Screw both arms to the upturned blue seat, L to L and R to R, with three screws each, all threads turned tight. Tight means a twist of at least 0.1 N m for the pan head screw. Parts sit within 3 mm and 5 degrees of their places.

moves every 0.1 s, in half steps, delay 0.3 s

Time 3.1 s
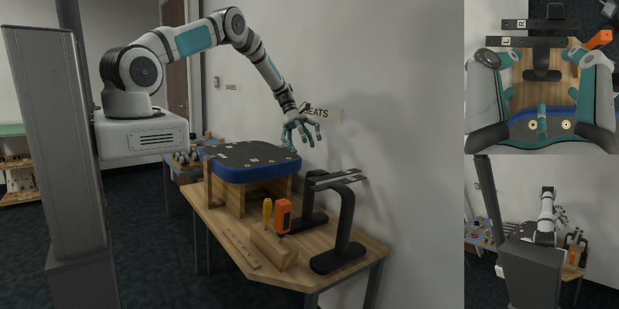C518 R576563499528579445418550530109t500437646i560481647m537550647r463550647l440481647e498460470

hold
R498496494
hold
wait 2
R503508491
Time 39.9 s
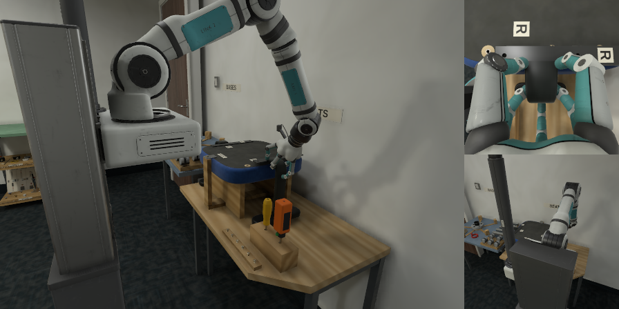C518 R551585499471579555582550471068t500452646i546486646m512517647r467546646l479494647e518451437

hold
hold
Rr507492499
hold
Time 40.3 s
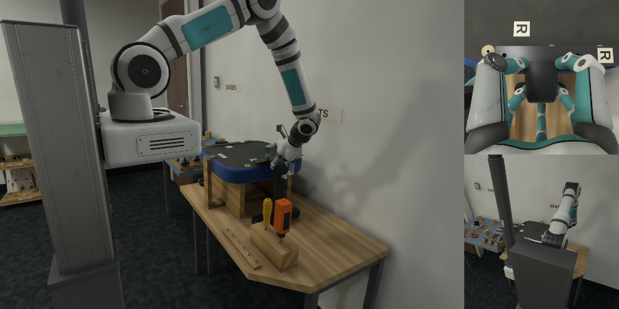C518 R551585499471579554582550471068t500452646i546486646m512517647r467546646l479494647e518451437

hold
R497494495
R490496495
R478498493
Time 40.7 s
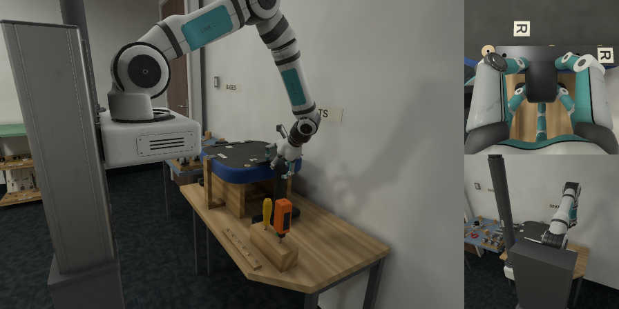C518 R551585499471579554582550471068t500452646i546486646m512517647r467546646l479494647e518451437

R468498492
R462498489497502499500
R463498491
R471500493
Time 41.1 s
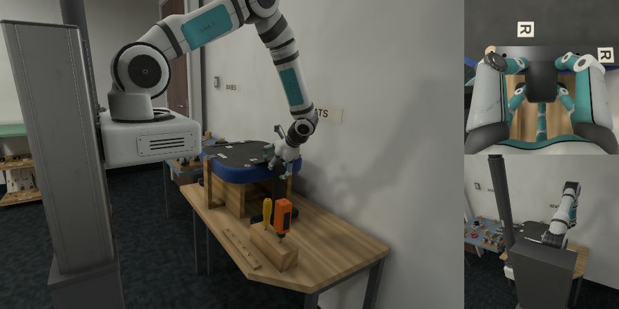C518 R547586498472579554582549471068t500452646i546486646m512517647r467547646l479494647e517449438

R482502495
R492504495
R497504495
R499500496
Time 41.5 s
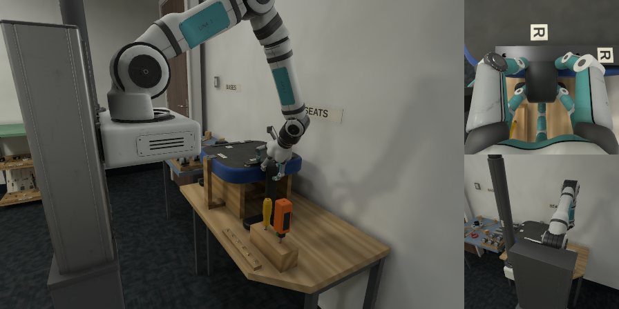C518 R541586497472580554582549470068t500452646i546486646m512517647r467546646l479494647e515448438

hold
hold
hold
R501498497500500500500t500502500i496501500m498497499r503496500l505501498
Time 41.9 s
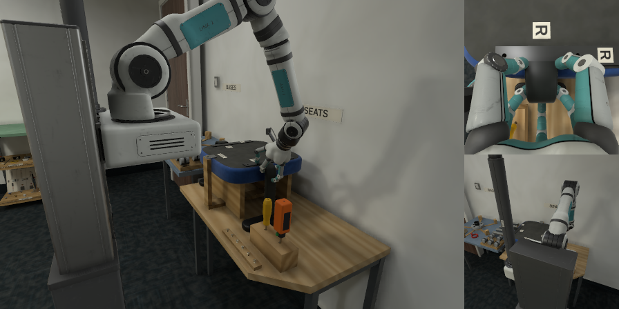C518 R540588497472579554582549470068t500452646i546486646m512517647r467546646l479494647e515448439

Rt500501500i499500500m500499500r500500501l501500500
Rt500499500i501500500m500501500r500501500l499500500
Rr500501500
Rt500499500i501500500m500501499r499501500l500500499
Rt500498500i501499500m500501499r499501500l499500499
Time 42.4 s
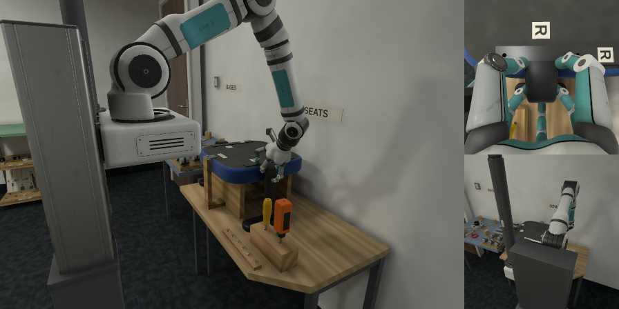C518 R540588497472579554582549470070t500451646i546486647m513518648r466547647l478494648e515449439

Rt500494500i505498500m503504499r497504500l495499499
Rt500490500i508497500m508510499r495507500l488496499
Rt500489500i510496500m511515499r494508500l480493498
R498498497t500489500i511496500m513517500r493508500l479492499
Rt500490500i510496500m513517500r494508500l480493500
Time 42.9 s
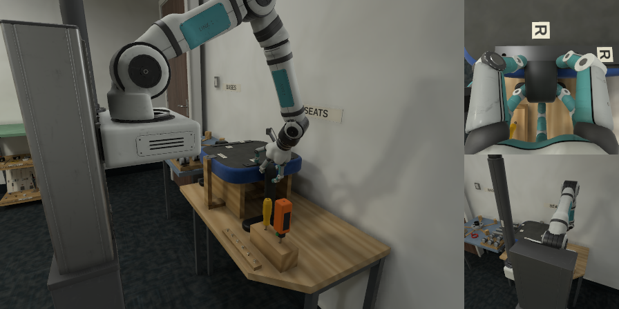C518 R540588497472580554582549470082t500445646i551484647m516523646r463551647l472492647e515449439

Rt500495501i506498500m511514501r496505500l485495501
Rt500499500i502499500m509512500r499502500l487496501
Ri499500500m506508500r500499500
Rt500502500r501498500
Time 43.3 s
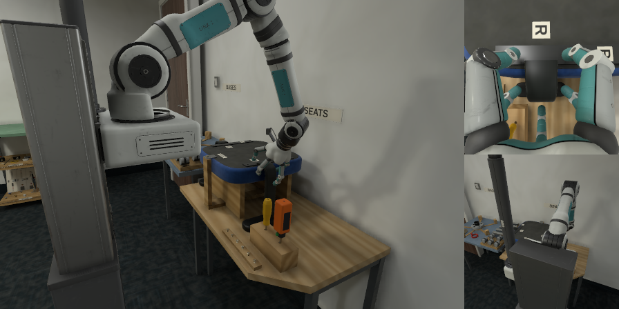C518 R540588497472580554582549470114t500432646i563480647m531543647r456561647l449483646e515449439

Rt500502500i498501500
Rt500503500i497501500r502498500
Rt500503500r502497500
Rr502497500
R501492494r502497500
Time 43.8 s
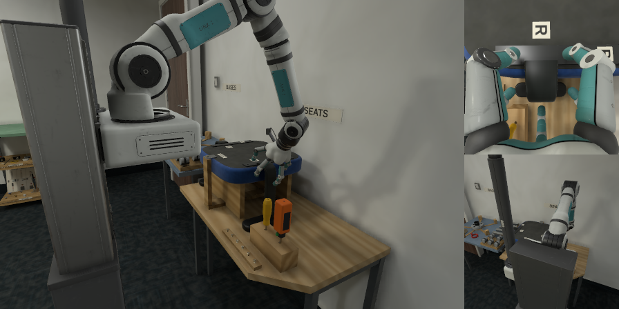C518 R540588497472580554582549470118t500435646i561480647m537550647r457559647l441481647e515449439

R506480487
R511464473r502498500
R517448460499498498500r502498500
R518438447497492495500r502497500
R513438436493482490500r502497500
